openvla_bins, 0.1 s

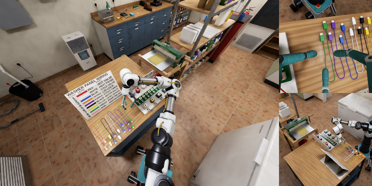R -101 115 819, -4 81 59, -100 -2 -5, 44, tips 0 -29 199, 25 14 199, -25 14 199. Base. Head -71 56. Camera 901, 0 -56 -83

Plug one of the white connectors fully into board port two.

121 139 123 121 153 130 65 128 128 128 128 128 128 128 128 128 128 128 128 128 128
